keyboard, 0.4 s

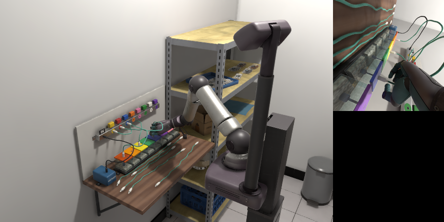R -88 876 1641, -74 40 54, -59 -2 -81, 8, tips 18 31 106, 18 63 108, 7 44 74, -10 41 66, -21 39 60. Base. Camera 1854, 0 41 91, 100 0 0

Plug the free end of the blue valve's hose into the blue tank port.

> d5 r2 s4 z24 thumb -3 -18 8 index -3 22 11
